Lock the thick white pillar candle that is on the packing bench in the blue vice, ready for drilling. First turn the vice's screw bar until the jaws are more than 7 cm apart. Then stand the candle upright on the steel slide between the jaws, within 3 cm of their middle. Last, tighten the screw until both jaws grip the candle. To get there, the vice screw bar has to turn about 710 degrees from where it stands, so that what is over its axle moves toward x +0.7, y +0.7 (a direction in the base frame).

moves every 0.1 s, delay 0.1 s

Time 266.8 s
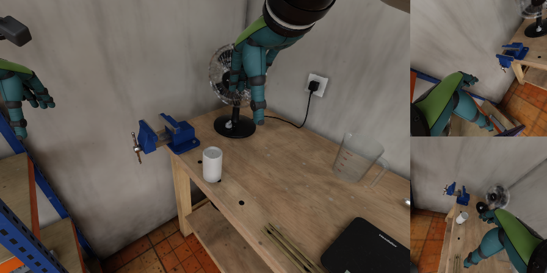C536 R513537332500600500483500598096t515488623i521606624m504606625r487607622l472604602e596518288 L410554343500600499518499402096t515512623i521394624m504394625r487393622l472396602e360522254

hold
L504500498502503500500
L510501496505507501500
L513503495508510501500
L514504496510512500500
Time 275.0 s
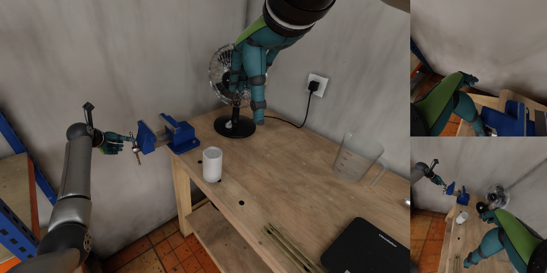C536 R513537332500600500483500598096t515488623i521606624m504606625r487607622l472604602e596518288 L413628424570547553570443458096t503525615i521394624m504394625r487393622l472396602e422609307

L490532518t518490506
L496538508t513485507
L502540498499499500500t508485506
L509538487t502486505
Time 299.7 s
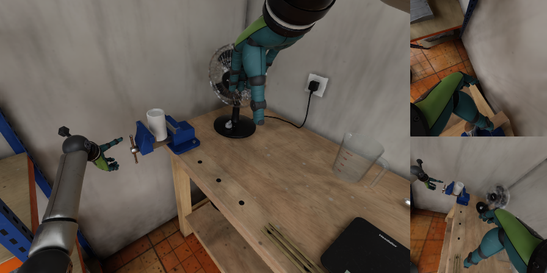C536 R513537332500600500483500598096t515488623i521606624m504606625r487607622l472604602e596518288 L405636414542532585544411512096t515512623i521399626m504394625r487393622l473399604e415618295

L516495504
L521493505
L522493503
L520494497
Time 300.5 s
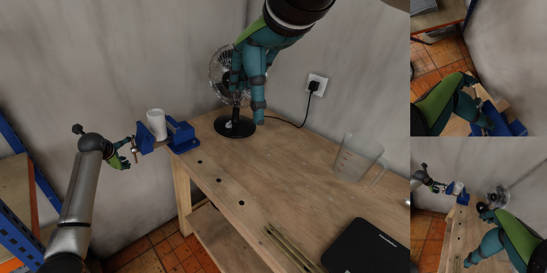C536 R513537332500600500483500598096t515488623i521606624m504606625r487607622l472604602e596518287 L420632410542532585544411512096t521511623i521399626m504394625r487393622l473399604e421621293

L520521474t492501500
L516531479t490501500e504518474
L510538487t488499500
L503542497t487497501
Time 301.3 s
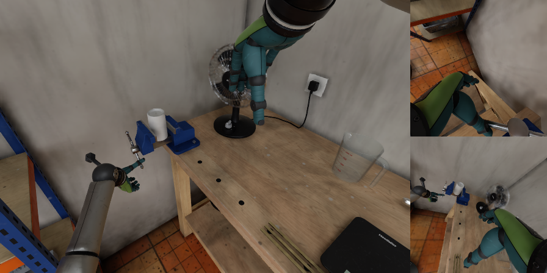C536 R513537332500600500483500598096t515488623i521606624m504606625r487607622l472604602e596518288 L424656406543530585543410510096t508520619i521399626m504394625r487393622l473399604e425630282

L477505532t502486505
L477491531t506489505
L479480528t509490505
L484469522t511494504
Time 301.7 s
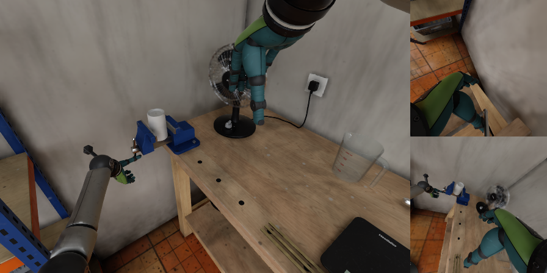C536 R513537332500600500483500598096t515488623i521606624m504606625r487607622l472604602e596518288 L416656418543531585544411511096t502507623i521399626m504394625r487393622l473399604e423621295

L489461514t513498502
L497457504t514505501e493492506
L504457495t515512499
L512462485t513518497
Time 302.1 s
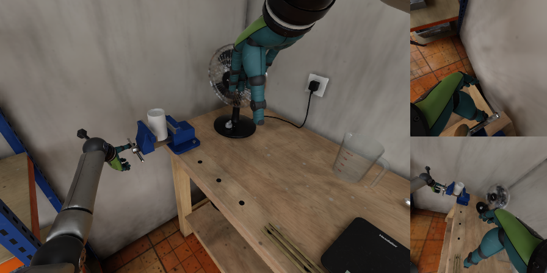C536 R513537332500600500483500598096t515488623i521606624m504606625r487607622l472604602e596518287 L413642422542532585545411512082t511493627i521399626m504394625r487393622l473399604e421615300

L518471477t510522495
L523484471t503522494
L525496469t498521493
L525511470t495518494
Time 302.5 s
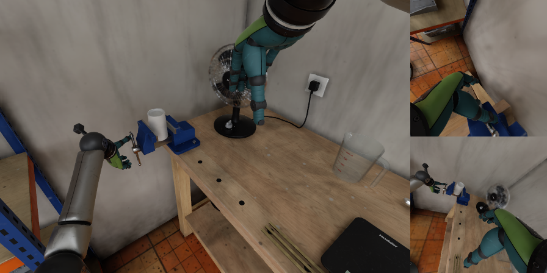C536 R513537332500600500483500598096t515488623i521606624m504606625r487607622l472604602e596518287 L421632411542532585544411512096t530508624i521399626m504394625r487393622l473398604e421621294

L522522474t492514495
L517532481t487509497e505517475
L511539489t488504498e503513480
L504542499t486499500e503507489
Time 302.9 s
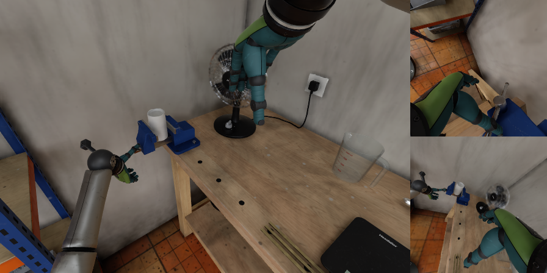C536 R513537332500600500483500598096t515488623i521606624m504606625r487607622l472604602e596518288 L428641402542531585543410511096t529524618i521399626m504394625r487393622l473398604e424629284

L498543507t487493503e502501499
L493536514t484484507e500495508
L490529518t486480509
L490519518t489477509
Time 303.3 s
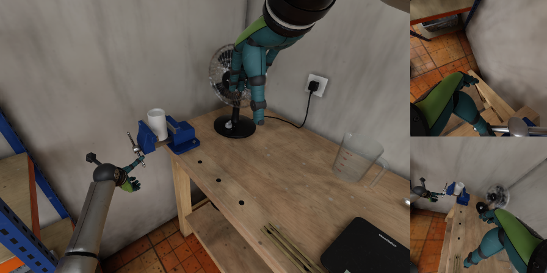C536 R513537332500600500483500598096t515488623i521606624m504606625r487607622l472604602e596518288 L426655406543529585543410510096t513528616i521399626m504394625r487393622l472398604e424630282

L491512514t495479508
L493507508t502481507
Lt506479508
Lt511482507
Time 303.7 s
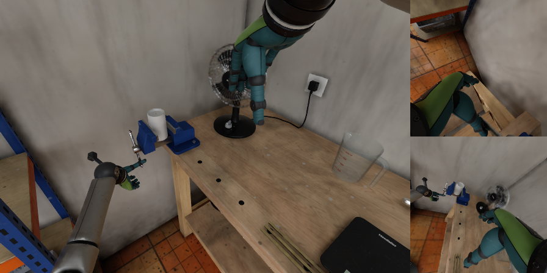C536 R512537332500600500483500598096t515488623i521606624m504606625r487607622l472604602e596518288 L423658410543530585543410510096t500516619i521399626m504394625r487393622l472398603e424627287

L497506501t514482507
Lt514481508
L497506501t518480508
L500504497t521480508
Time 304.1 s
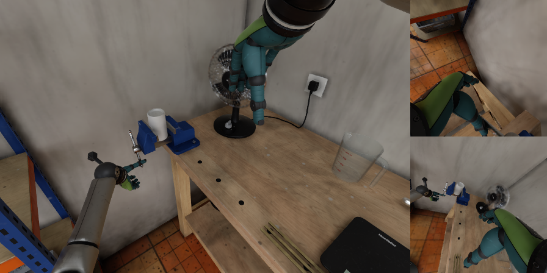C536 R512537332500600500483500598096t515488623i521606624m504606625r487607622l472604602e595518288 L423658410543530585544411509096t502515620i521399626m504394625r487393622l472398603e424627287

L503501491t522480507
L502499487t527474510
L502494487t519481505
L493490480t514488502
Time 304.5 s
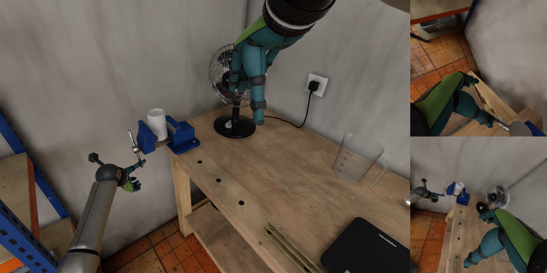C536 R513537332500600500483500598096t515488623i521606624m504606625r487607622l472604602e596518287 L427656405543531585544411510093t517504625i521399626m504394625r487393622l472397603e425629283

L485490478t509494501
L483495477t505501500
L486500477t495509498e487506479
L488500471t489514497e487508474
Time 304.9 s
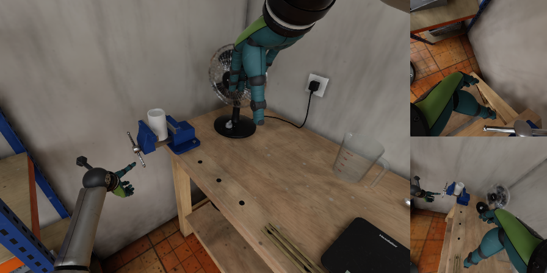C536 R513537332500600500483500598096t515488623i521606624m504606625r487607622l472604602e596518287 L422652396542531585544411511087t528498627i521398626m504394625r487393622l472397603e422633276

L492500469t488512497e492509471
L495501469e495508471
L497501472t497503499e496507473
L497501477e497505478
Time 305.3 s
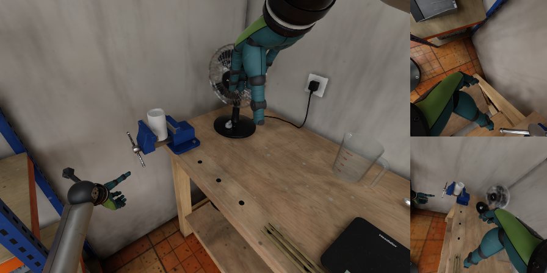C536 R513537332500600500483500598096t515488623i521606624m504606625r487607622l472604602e596518288 L418652382542532585544411511096t516511623i521398626m504394625r487393622l472397603e418636264

L498500483e497503484
L499500492
L499500498
hold
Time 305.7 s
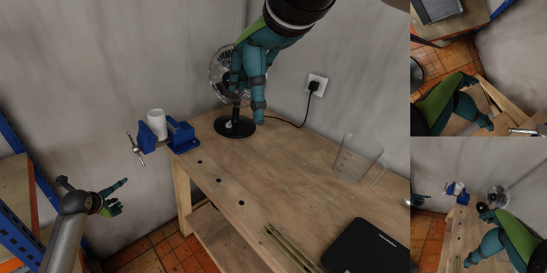C536 R513537332500600500483500598096t515488623i521606624m504606625r487607622l472604602e596518288 L418652376543532585544411511096t515512623i521398626m504394625r487393622l472397603e417638257

hold
hold
hold
L500500500
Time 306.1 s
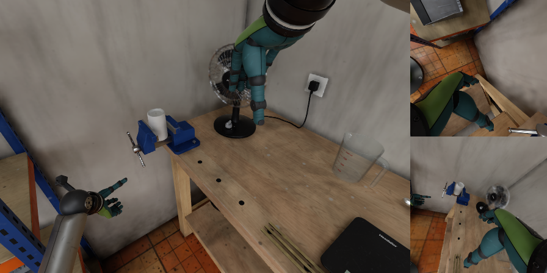C536 R513537332500600500483500598096t515488623i521606624m504606625r487607622l472604602e596518288 L418652376543532585544411511096t515512623i521398626m504394625r487393622l472397603e417638257

hold
hold
hold
hold
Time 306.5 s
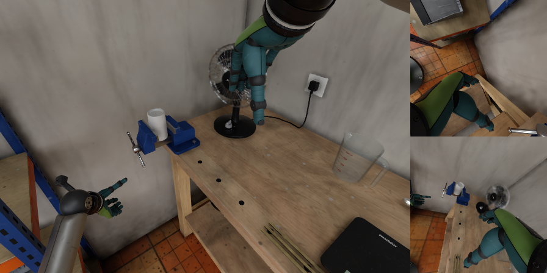C536 R513537332500600500483500598096t515488623i521606624m504606625r487607622l472604602e596518288 L418652376543532585544411511096t515512623i521398626m504394625r487393622l472397603e417638257

done
